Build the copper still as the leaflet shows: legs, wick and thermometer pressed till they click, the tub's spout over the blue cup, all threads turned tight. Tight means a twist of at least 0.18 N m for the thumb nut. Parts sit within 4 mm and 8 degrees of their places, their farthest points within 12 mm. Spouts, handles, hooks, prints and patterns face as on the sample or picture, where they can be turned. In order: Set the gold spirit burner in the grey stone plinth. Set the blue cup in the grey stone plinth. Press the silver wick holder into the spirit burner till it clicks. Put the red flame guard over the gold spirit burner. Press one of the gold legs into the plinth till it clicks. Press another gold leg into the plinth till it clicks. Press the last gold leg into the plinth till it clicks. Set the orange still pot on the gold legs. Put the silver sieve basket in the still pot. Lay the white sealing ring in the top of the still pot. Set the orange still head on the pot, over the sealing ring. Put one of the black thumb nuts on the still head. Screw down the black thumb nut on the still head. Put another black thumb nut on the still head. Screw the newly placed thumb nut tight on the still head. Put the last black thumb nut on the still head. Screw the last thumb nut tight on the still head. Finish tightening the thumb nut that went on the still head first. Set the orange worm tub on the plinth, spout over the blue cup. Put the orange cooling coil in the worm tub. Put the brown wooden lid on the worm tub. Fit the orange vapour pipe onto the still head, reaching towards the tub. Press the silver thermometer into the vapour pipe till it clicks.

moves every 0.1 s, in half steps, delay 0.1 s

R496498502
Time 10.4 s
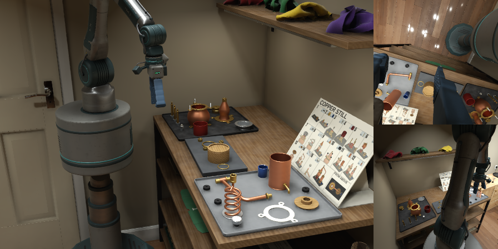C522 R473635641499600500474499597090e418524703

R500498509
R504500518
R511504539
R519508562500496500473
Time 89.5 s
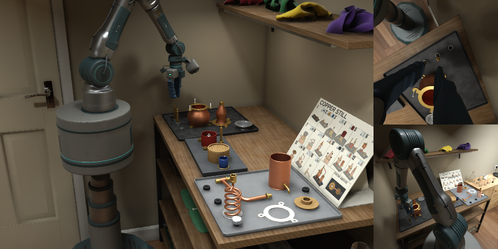C522 R486678794500600499551501586026e443537758

R492538512
R498524501
R498510496
hold
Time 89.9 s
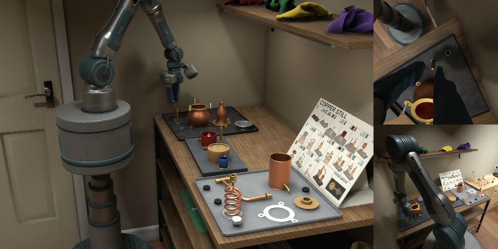C522 R485685796499600500551501586026e446540762

hold
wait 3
R500498496
hold
R500498496
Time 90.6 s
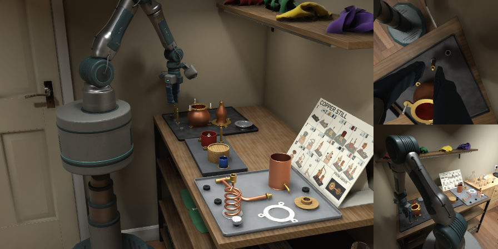C522 R485685796499600500551500586026e446540762

hold
hold
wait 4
R500506500
R503516501499500498500
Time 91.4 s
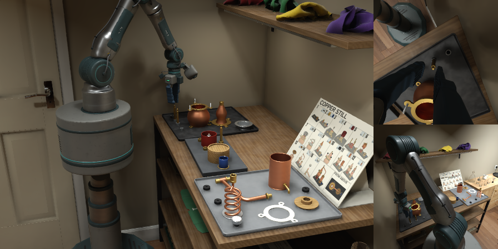C522 R485685795499600500551500586026e447540762

R503532501
R499542498
R498542496
R498534495
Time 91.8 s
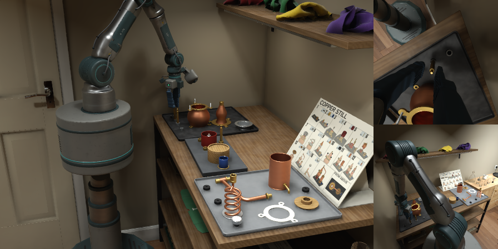C522 R486693796500600499551501586026e451545766

R498524495
R495514494
R496506495
hold
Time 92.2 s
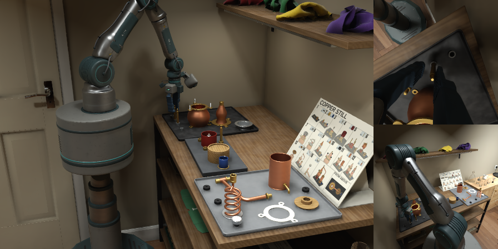C522 R485697795500600499551501586026e453547768

R499498498
R499498498502500499474
hold
hold
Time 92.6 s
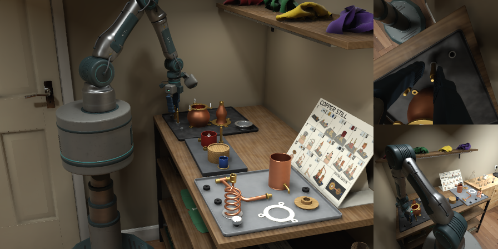C522 R485698795500600500551500586023e453547768

hold
hold
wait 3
R498488496
R498480496
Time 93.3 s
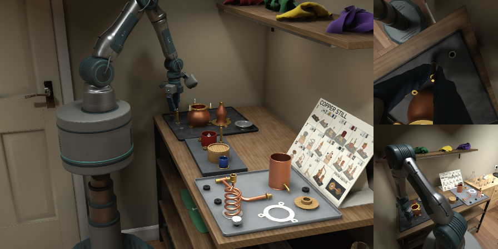C522 R485698795500600500551500586011e453547767

R499468498
R499456498
R501434493
R502416486
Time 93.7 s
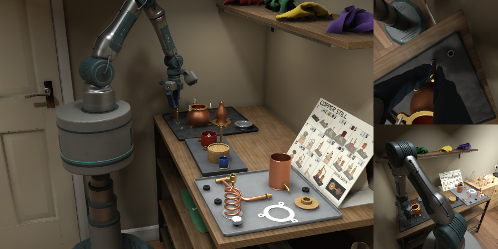C522 R485692795500600500551500586011e450544765

R508404470498502501500
R516406453
R526420431
R532438415
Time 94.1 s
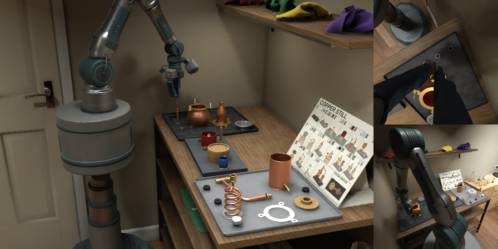C522 R488672788500600500552500585010e439532750

R536460405500502500500
R540476399
R540492394
R540504394
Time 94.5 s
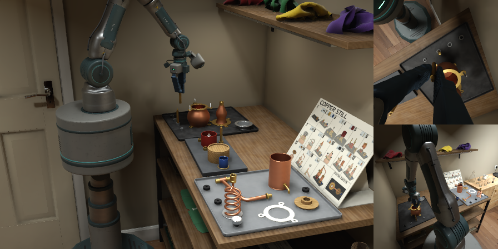C522 R496665769500600501553499585010e439529739

R538514395
R539518397497502499500
R541522396
R541524396
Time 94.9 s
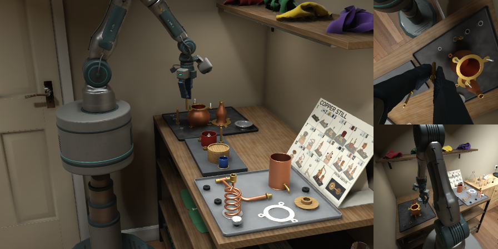C522 R504667748499600501553500584010e445531732

R537530398
R536534400
R535542407497502497500
R531548418
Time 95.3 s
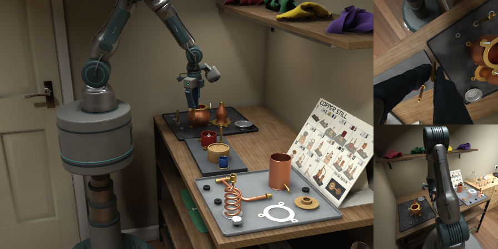C522 R512674727499600501554500584010e454535723

R524550441
R514550463
R506538484
R500526496
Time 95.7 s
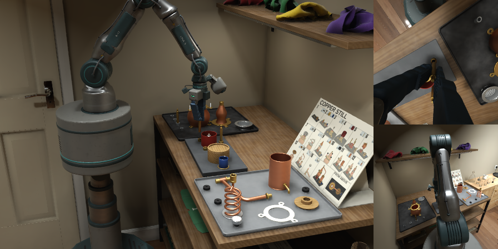C522 R517684716500600500554500584010e463542719

R496510502
hold
hold
hold
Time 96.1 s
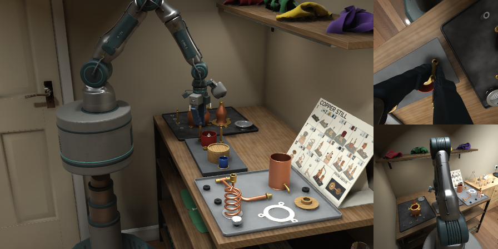C522 R517687716500600500554500584010e464542719

hold
hold
R497498503
R498498505
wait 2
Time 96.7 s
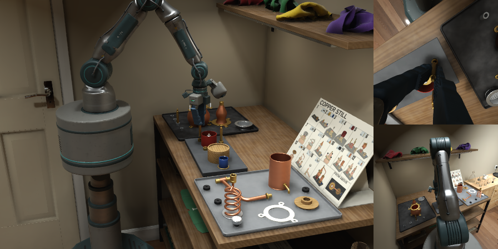C522 R517687716500600500554500584010e464542719

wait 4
R496500502
R496504502501500502500
R498508501
R498510501
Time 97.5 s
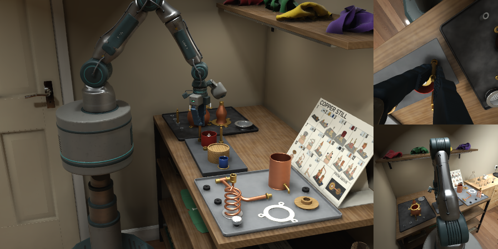C522 R517688716499600500554500584010e465543719

R498510501502500499500
R496508502
R498508501
R498508501
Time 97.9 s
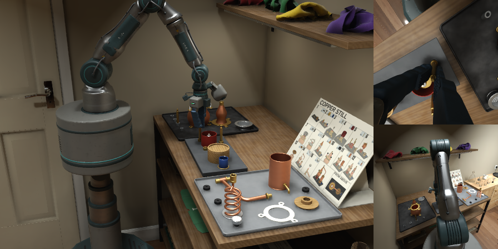C522 R517690716500600501554499584010e467545719

R496510502
R496510502
R498510501
R498508501
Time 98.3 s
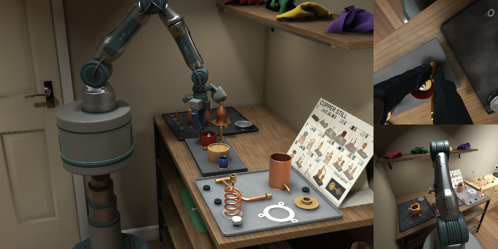C522 R517693716500600501554500584010e469546719

R498498501
hold
hold
hold
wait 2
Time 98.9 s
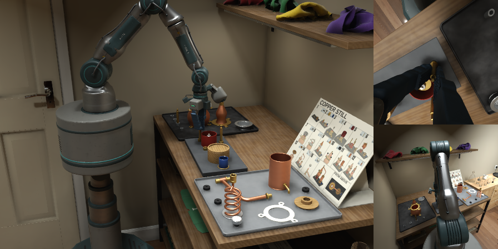C522 R517693716500600501554500584010e468546719

R498500501
R498504501
R498508501
R498512501
R498514501
R496516500
hold
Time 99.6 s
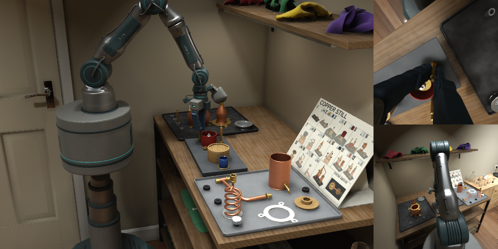C522 R517693716500600501554500584010e469546719

hold
R497508499
R497500499500500500511
R497498499
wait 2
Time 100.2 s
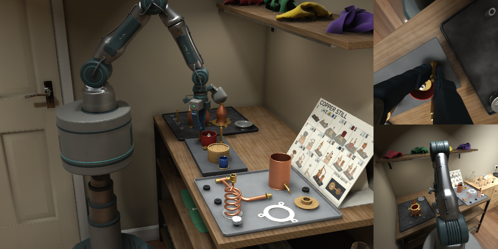C522 R517693716499600500554500584015e469546719

hold
hold
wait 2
R499492503
R500482504
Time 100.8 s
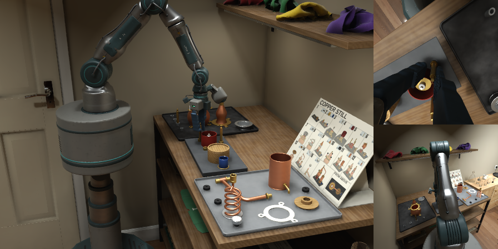C522 R517693717500600501554500584021e469546719

R500468504
R499456503
R497442503
R493432510500502500505
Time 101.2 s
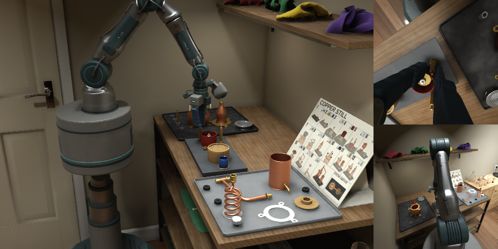C522 R518685717500600500554500584021e463542720

R483434534497506499500
R473446561496510500500
R463460587495516498500
R457474599494522496500
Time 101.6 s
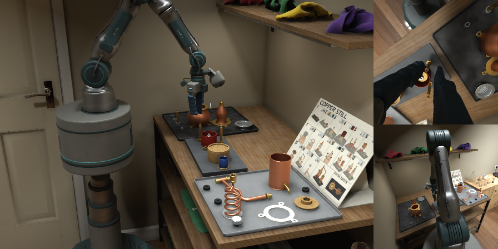C522 R513673728501600498560502580026e453534726

R452484603493524494500
R453492605493526494500
R453496605493526494500
R453500605493526494500
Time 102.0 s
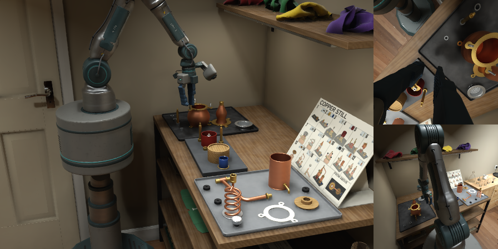C522 R504671749504599491574503567026e445532737

R453504605493526494500
R455510604495526494500
R457520599495522494500
R460530586498518495500
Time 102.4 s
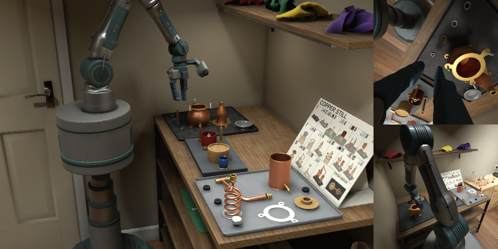C522 R495674770508598484584502553026e442533750

R471540562498512496500
R483546536
R491540515
R496526502503502501500
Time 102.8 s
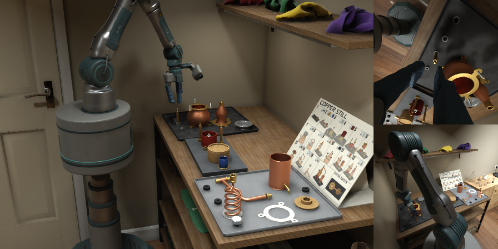C522 R490683780508598482587501549026e446538759

R498512496
hold
hold
hold
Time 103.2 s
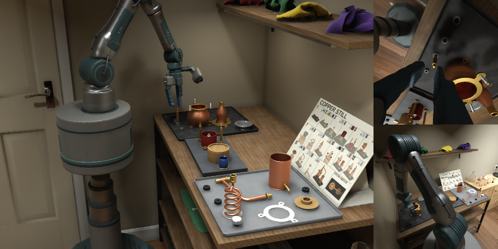C522 R490684780508598483588501548026e447539760

hold
hold
R500496496
hold
hold
R498498496
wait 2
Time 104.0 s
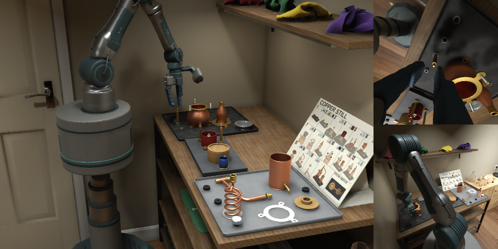C522 R491684779508598483588501548026e447539760

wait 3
R500506500499500498500
R503518501500500496500
R502534499
R498544496
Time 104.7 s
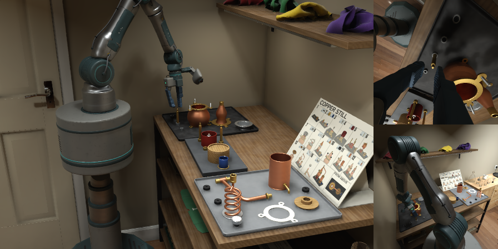C522 R491688780510598483588500548026e449541762

R496544495
R497536497
R497524497
R496516495
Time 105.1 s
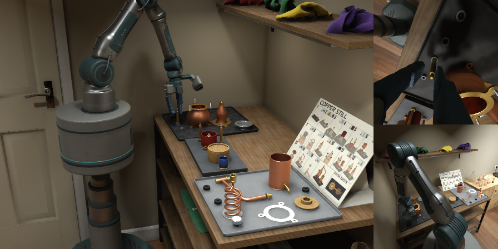C522 R491696780510598483588500548026e453546766

R496506495
hold
hold
R499498498500500500474
hold
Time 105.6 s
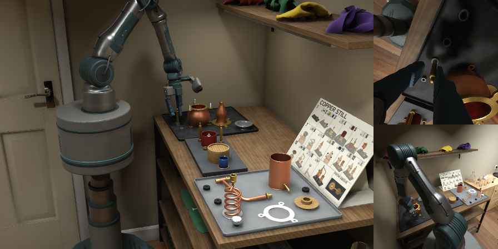C522 R490697779510598483588500548026e454547766

hold
hold
hold
hold
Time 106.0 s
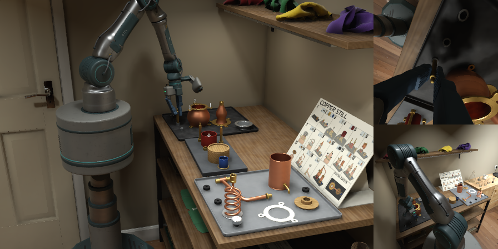C522 R490698779510598483588500548011e454547766

R497488499
R497478499
R499464498
R500452496
R502428486500502500500
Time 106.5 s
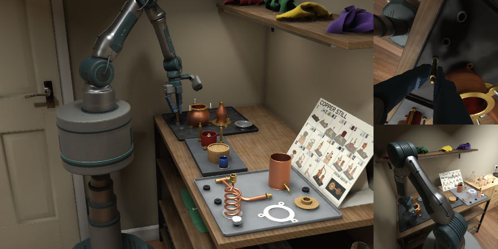C522 R490693779510598483588500548011e450543763

R504408476500504500500
R510398458500508500500
R515400445500514500500
R520406432501518502500
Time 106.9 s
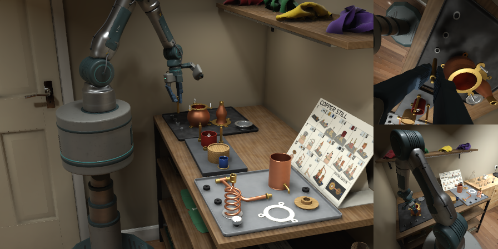C522 R492674774509598483589499545011e440532750

R524412421501520502500
R525420414500522500500
R527426409497522499500
R528432406497522499500
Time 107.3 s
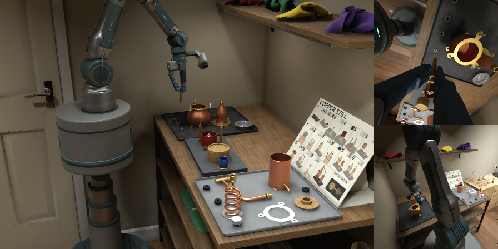C522 R497657758506598483595499531011e432526737

R531436403498522501500
R530442401500522500500
R531446398497522499500
R532452396497522499500
